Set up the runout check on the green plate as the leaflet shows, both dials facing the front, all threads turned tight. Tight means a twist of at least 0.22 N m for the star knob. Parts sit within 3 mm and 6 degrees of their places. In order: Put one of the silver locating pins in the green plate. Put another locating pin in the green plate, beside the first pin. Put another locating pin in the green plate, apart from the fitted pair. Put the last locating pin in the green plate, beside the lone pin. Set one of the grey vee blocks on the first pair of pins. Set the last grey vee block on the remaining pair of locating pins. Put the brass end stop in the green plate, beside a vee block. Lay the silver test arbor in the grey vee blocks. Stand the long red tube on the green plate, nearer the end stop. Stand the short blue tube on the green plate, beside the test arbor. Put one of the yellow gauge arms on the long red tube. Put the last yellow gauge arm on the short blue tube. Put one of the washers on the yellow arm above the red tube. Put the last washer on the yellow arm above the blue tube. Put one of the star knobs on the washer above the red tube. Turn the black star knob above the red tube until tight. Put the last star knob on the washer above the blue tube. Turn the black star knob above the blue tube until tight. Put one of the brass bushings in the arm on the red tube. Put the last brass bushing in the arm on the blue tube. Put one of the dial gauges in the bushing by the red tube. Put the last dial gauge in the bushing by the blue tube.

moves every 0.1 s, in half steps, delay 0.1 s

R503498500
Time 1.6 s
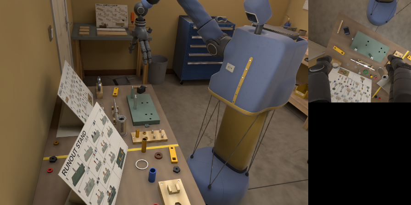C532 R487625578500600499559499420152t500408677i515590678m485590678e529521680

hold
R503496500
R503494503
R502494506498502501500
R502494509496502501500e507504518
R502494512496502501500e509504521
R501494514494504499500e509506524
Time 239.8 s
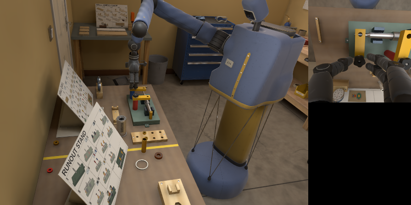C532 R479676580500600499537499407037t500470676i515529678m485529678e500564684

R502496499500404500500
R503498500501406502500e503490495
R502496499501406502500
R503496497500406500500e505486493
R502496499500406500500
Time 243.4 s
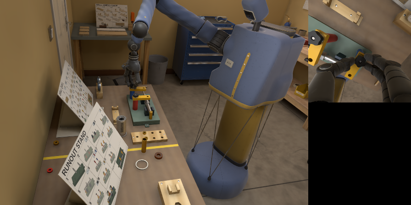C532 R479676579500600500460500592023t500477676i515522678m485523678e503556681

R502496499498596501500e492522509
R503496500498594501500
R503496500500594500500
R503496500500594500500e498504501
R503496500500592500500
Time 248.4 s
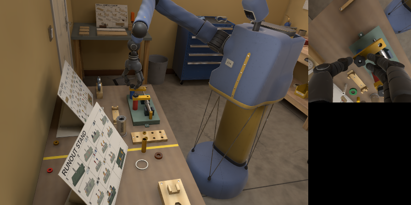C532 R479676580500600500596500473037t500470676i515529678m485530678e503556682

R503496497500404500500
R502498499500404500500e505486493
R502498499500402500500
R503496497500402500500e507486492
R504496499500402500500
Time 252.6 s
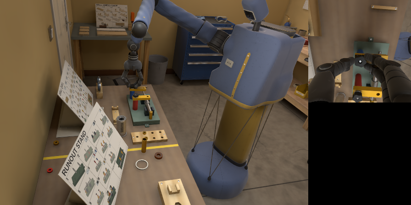C532 R479676580500600500600500505024t500476676i515521678m485523678e501560683

R506496498498598501500
R506496498498598501500e495518509
R504496499500598500500
R505496496500596500500e494516502
R505496496500594500500
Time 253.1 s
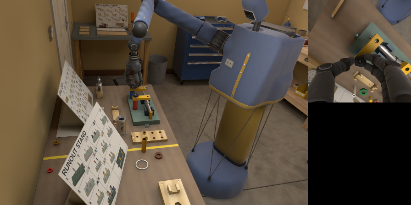C532 R479676581500600500564500423024t500475676i515521678m485523678e500564684

R505496496498594501500e495516504
R505496496498594501500
R505494496500594500500
R505496496500594500500e494514499
R505496496498594501500
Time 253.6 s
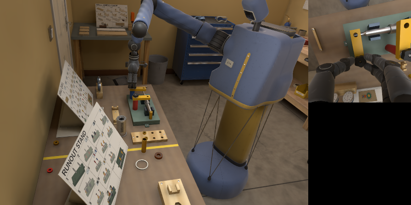C532 R480676581500600500481500402024t500475676i515521678m485523678e499567685

R505494496498594501500e497512503
R505496496500594500500
R503496495500592500500
R503496495500594500500e494514499
R503494497498572501500
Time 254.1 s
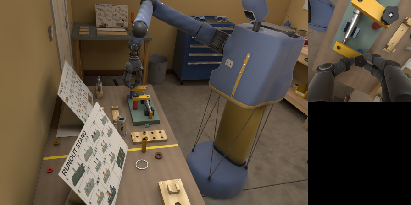C532 R480676580500600500412500452024t500475676i515521678m485523678e498571685

R503494497498534501500
R503496497500510500500
Rt500511496i500496498m500492497
Rt500512496i500495498m500491497
R503496497500496500500t500506498i500498499m500495499
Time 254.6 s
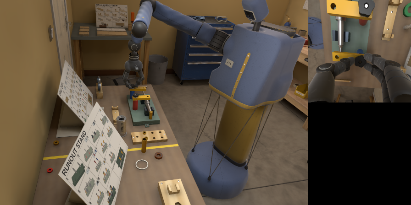C532 R480676580500600499403500475024t500476676i515521678m485523678e498571685

R503496497500492500500t500499500i500499500m500499500e503488497
R503496497500482500500t500498500i500501500m500501500e508472494
R503496497500466500500t500497500i500502500m500503500e509474495
R503498500500446500500t500497500i500504500m500504500
R501498502500424500500t500496500i500507500m500505500e504490502
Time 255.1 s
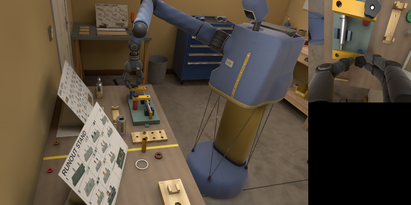C532 R480676580500600500413500451030t500472677i515524678m485526678e499566684

R501498502500410500500m500503500
R501496502500406500500
R503496500500406500500e504490499
R503496500500406500500
R503496500500406500500e503490497
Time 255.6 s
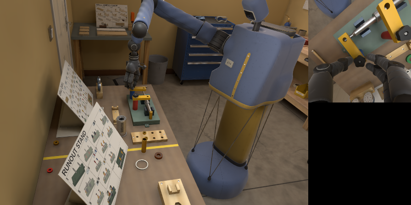C532 R480676580500600499472499404037t500469677i515529678m485529678e501562684

R501496502500406500500
R500496500500406500500e505488496
R502498499500406500500
R502496499501408502500
R503496500501410502500
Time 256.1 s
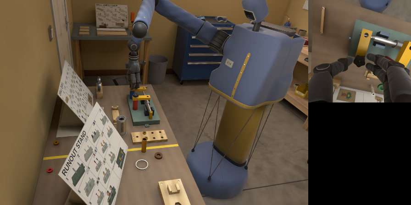C532 R479676580500600499557499418037t500469677i515529678m485529678e502559683

R502496499500408500500
R502498499500406500500
R502498499500406500500
R502496499500406500500e504486492
R502496499500404500500
